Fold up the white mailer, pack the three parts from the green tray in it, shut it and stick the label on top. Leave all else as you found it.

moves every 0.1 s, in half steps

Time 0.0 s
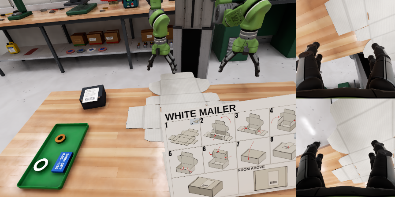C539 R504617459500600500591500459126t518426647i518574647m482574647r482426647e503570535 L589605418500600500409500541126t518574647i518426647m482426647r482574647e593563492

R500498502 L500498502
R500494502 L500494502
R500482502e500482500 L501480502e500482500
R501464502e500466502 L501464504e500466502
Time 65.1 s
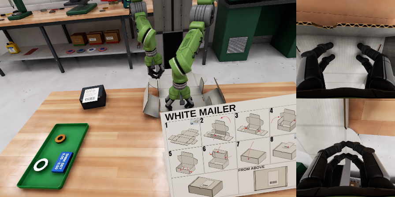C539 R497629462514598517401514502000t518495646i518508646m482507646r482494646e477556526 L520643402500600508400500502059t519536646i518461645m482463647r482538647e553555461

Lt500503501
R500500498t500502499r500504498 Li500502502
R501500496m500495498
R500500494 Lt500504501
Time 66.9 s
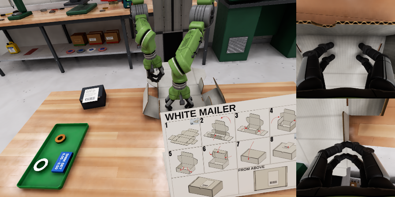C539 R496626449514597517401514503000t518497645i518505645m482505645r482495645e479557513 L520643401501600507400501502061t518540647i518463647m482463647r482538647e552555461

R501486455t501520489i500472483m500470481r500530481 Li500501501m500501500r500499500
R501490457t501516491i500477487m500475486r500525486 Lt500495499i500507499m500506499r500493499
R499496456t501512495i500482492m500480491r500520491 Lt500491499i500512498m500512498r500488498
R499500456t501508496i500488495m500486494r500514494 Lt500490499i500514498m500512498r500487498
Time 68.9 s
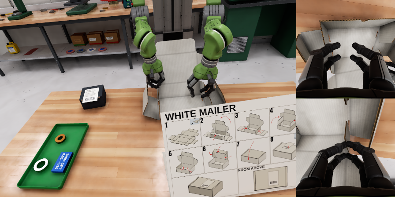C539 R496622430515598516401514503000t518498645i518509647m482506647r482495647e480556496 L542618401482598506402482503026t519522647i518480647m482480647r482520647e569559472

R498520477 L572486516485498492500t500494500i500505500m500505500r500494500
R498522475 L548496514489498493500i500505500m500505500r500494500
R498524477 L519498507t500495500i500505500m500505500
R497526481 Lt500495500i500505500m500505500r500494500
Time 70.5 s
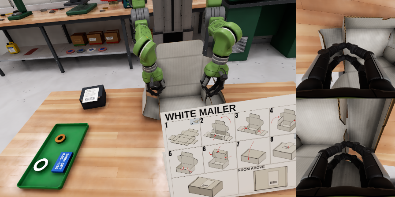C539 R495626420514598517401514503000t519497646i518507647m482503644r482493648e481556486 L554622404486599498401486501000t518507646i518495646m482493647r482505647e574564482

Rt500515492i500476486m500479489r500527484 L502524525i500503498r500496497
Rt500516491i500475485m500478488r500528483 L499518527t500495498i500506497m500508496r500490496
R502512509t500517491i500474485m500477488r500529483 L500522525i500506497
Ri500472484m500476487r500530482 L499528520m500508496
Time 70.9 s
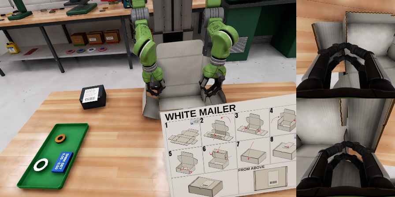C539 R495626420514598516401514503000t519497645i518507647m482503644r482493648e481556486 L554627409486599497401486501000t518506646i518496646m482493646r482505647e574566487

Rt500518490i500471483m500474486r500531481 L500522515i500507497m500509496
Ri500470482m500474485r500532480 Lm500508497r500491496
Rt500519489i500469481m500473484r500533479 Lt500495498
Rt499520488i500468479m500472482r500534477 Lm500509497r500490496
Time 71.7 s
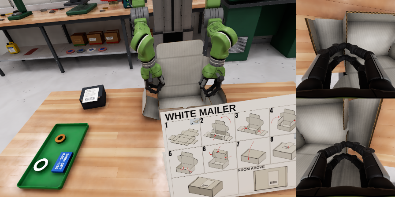C539 R494619417516598510401516499000t519494644i518507645m482504644r482492646e480555487 L554628410486599497401486501000t518506646i518496645m482494646r482503646e574566488

R465432493482500489500t500477502i500521501m500525503r500479500
R444454500487500486500t500482502
R427476502491500487500m500510501
R415494501495500486500i500504500
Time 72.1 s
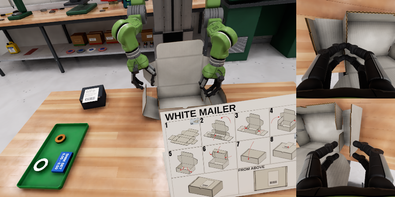C539 R481611417525597501403525498038t518473647i518527647m482527647r482473647e477554492 L554627410486599497401486501000t518506646i518495646m482494646r482503646e574566488

R409506502499500487500t500499500r500499500
R405512501501500488500
R409512500500500490500
R440508501500500494500
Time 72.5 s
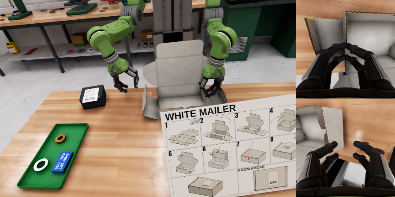C539 R462613417534594501406534498039t518473647i518528647m482527647r482472647e470552488 L554627410486599497401486501000t518505646i518496646m482494646r482503646e574566488

R479502503
hold
R504498501
R504502501
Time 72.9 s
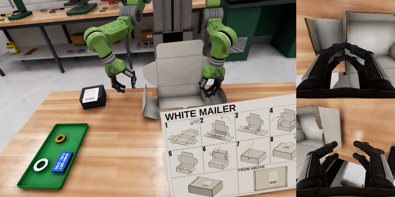C539 R460613417535594501406535498039t518472647i518528647m482528647r482472647e469552487 L554627410486599497401486501000t518505646i518496646m482494646r482503646e574566488

R504538501500502498500
R504578501
R501598502501500496500
R505594503499500496500
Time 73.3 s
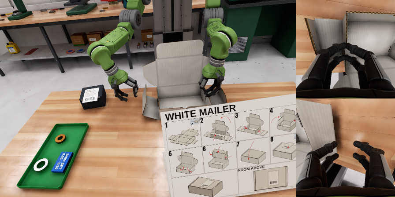C539 R461627417537593501407537499039t518472647i518528647m482527647r482472647e468557486 L554627410486599497401486501000t518505646i518496646m482494646r482503646e574566488

R522562503499502496500
R541524502499502496500
R545494501497500495500e513512514
R541480502498500493500e511516513 Le500504502
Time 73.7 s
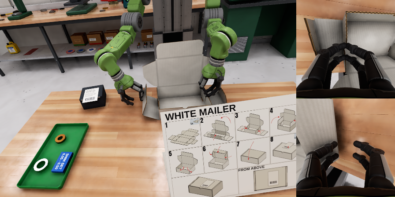C539 R468633417541591500409541499038t518473646i518528647m482527647r482472647e469560487 L554628410486599497401486501000t518505646i518496646m482494646r482504646e574567488

R541470502500500492500e510516511 Le500500502
R545470501500500490500
R551474502500500492500
R555478501500500494500t500498501
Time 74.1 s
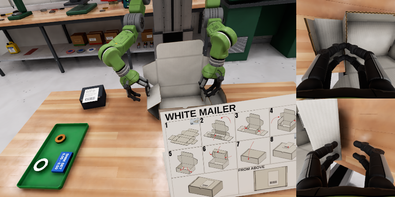C539 R478627417546589500411546499039t518473647i518528647m482527647r482474646e472562490 L554627410486599497401486501000t518505646i518496646m482494646r482503646e574566488

R551480502501500496500
R545482501t500499500r500497501
R547488501
R553494503
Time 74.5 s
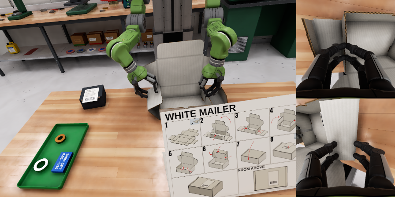C539 R488624417546589500411546499040t518472647i518528647m482528647r482472647e474564492 L554628410486599497401486501000t518506646i518495646m482494646r482503646e574566488

R555502503
R551506502t500501500r500500499 L501514504i500508497
R537522501501500504500
R520538501500500510500
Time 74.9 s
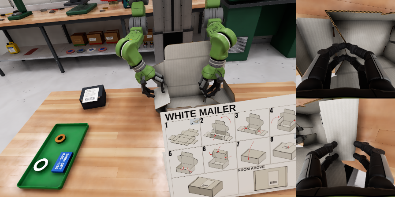C539 R495624417543590500410543499039t518472647i518528646m482529645r482472646e477568493 L554629411486599497401486501000t518505645i518497645m482494646r482503646e574566488

R513538505500500508500
R513532507i500499501
Rm500494502r500500501
Ri500492500m500490501 L502506500
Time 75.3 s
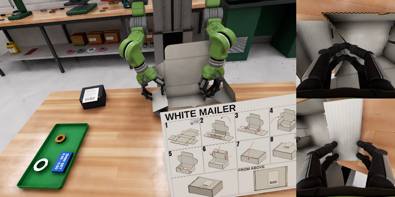C539 R494627417538593500407538498049t518473647i518537648m482538647r482473646e477568493 L554629411486599497401486501000t518505646i518497645m482493647r482504647e574566488

Ri500488499m500486500
Ri500485499m500483500r500499501
Ri500483498m500480499
R507510506i500481497m500478498r500499500
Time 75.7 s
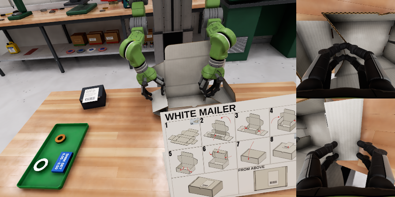C539 R494627417537593500407537498047t518473647i518536648m482537647r482472647e477568493 L554629411486599497401486501000t518505646i518497645m482493647r482504647e574567489

R501506502i500480497m500477498 L504506501
R502508500i500482496m500479497 L512504503
Rm500484498 L521502505502498499500
L525502506502496499500
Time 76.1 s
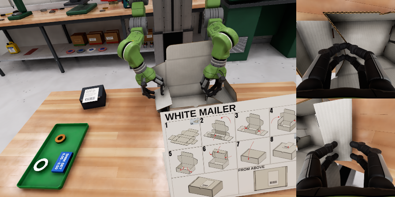C539 R494626416539592501408539498029t518473647i518518645m482519645r482472647e477568492 L556629411486599498401486500000t518506646i518497645m482493647r482504647e575567489

Ri500505501m500495500r500501500 L524502504
R503504505i500510503m500500501 L517504504500498500500
Ri500511502m500503501
Ri500507501m500505501r500501499
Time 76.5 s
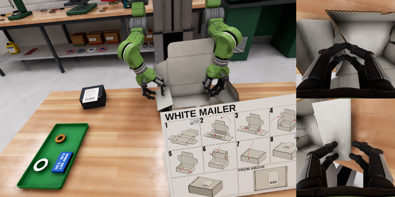C539 R494627417541591501409541499037t518473647i518526646m482518646r482472647e477568493 L559628411486599497401486499000t518506646i518497645m482493647r482504647e576567490

Rm500507501
R500500500m500508501
Rm500507500
Rm500505500r500499501
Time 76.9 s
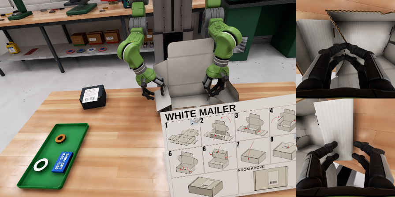C539 R494627417541591500409541499039t518473647i518528646m482526646r482473646e477568493 L559628411486599497401486499000t518506646i518497645m482493647r482504647e576567490

hold
Rt500498500i500502500m500504500r500496501
R501502502501498496500m500503500
R501502502500496492500t500498500r500495500e496508493
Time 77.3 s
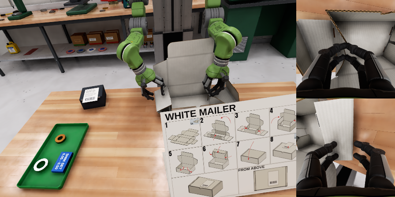C539 R494627417542591501409542498041t518471647i518529646m482529646r482472646e477568493 L559628411486599497401486499000t518506646i518497645m482493647r482504647e576567490

R500504502500496490500
R501502502500496492500
R510494502
R518490502r500499501
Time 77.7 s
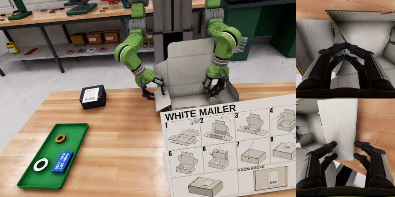C539 R495627417547588502412547496043t518470647i518529646m482530646r482469646e476570492 L559628411486599497401486498000t518505646i518497645m482493647r482504647e576567490

R522490503
R522490503r500500501
R516494502r500501500
Rm500498500r500502499
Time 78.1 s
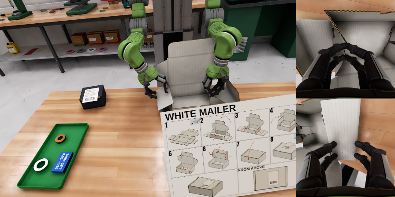C539 R498625417546589502411546496044t518470647i518531646m482531646r482469647e477570492 L559628412486599497401486498000t518505646i518497645m482493647r482504647e576567490

L501504502
R503504503r500501500
Ri500498500m500497500
R503484503501500504500
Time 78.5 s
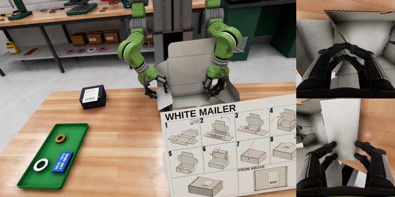C539 R498625417546589502411546496044t518470647i518530646m482531646r482470647e477570492 L559628412486599497401486498000t518505646i518497645m482493647r482504647e576567490

R504450501502498517500m500496501e508506494 Le500498500
R507434498501498527500t500505500i500501500m500500501r500505500
R517444498503498528500i500501500m500502500
R527462499506498524500t500505500r500505500
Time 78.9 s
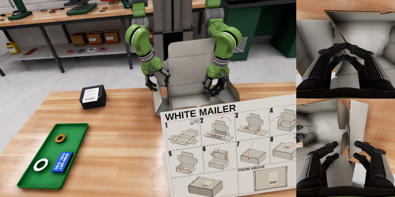C539 R500615417531595504405531496040t518474647i518530646m482529647r482473647e479569490 L559628412486599497401486499000t518505646i518497645m482493647r482504647e576567490

R535482501509496521500t500505500r500505500
R535494501510496517500t500505500r500505500
R529502501509498513500t500505500r500505500
R520510503508498510500t500505500r500505500
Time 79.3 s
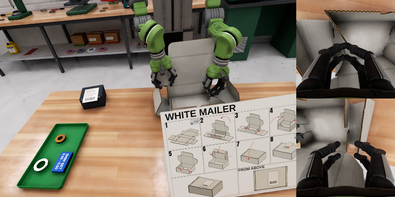C539 R506613417518598511402519495034t518480647i518530646m482531647r482479647e483565485 L559628412486599497401486499000t518505646i518497645m482493647r482504647e576567490

R512518503507498506500t500505500r500505500
R507524504505500503500t500505500r500505500
R505526505505500503500t500505500r500505500
R503526505505498503500t500505500r500505500
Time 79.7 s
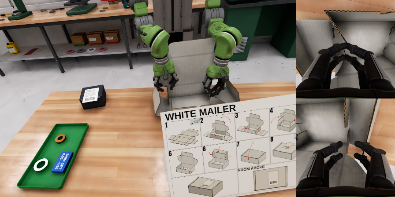C539 R508618418514598516401515495027t519487647i518530646m482531647r482485647e484566483 L559628412486599497401486499000t518505646i518497645m482493647r482504647e576567490

R503526505t500505500r500506500
R503522505504500501500t500505500r500506500
R501510502502500500500t500505500r500506500
Rt500505500r500506500
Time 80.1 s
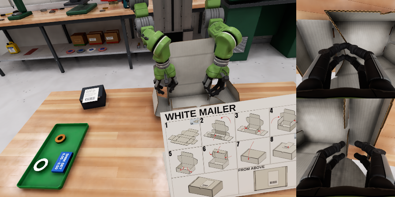C539 R508622418513597518401514495021t519493647i518530646m482531647r482491647e485566482 L559628412486599497401486499000t518505646i518497645m482493647r482504647e576567490

Rt500502500m500499500r500503500
Rt500507497i500488498m500488498r500511495
Rt500502500i500498500m500498500r500503500
Ri500496500m500495500
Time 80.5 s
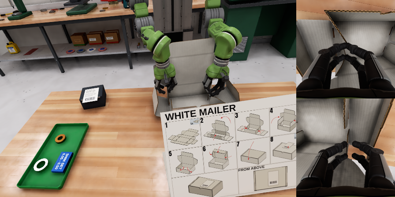C539 R508622418513597518401514495011t519497646i518525646m482525646r482498645e485566482 L559628412486599497401486499000t518505646i518497645m482493647r482504647e576567490

R501500504i500497501m500497501
hold
Ri500496500m500495500
R500498502i500495500m500495500
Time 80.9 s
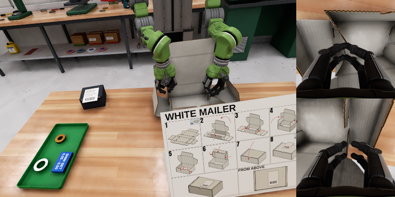C539 R508622418513597518401514495009t519496647i518522646m482521647r482496647e485566483 L559628412486599497401486499000t518505646i518497645m482493647r482504647e576567490

Ri500495500m500495500
Ri500495500m500495500
R500502500i500495500m500495500
R498506500i500495500m500495500
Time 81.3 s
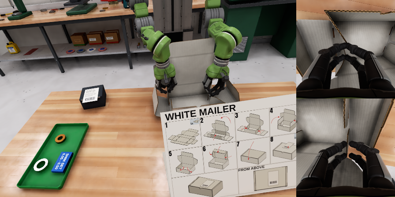C539 R508622418513597518401514495003t519496647i518516647m482516647r482496647e485566483 L559628412486599497401486499000t518505646i518497645m482493647r482504647e576567490

R498510500i500495500m500495500
R500508502500500502500i500495500m500495500
R500504502i500495500m500495500
Ri500495500m500495500
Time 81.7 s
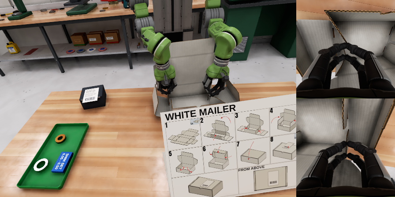C539 R508624418512598518401513495000t519496647i518511647m482511647r482496647e485567482 L559628412486599497401486499000t518505646i518497645m482493647r482504647e576567490

Ri500495500m500494500
Ri500494500m500494500
Rt500506497i500491496m500490496r500509495
Rt500503499i500496498m500496498r500505498
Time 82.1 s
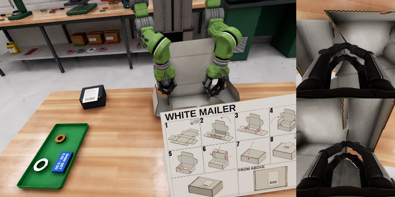C539 R508624418512598518401513495000t519496647i518508647m482507647r482495647e485567482 L559628412486599497401486499000t518505646i518497645m482493647r482504647e576567490

R500504502r500504498
R500512502t500503499i500496498m500496498r500505498
R500518500t500503498
R502520500
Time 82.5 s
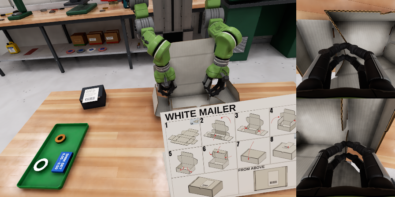C539 R508626418512598518401514495000t519497646i518507646m482508647r482496647e485567482 L559628412486599497401486499000t518505646i518497645m482493647r482504647e576567490

R501516502i500495498
Rt500507498i500492497m500491496r500511496
hold
R497512505 Lt501494498i500507497m500511495r500488495
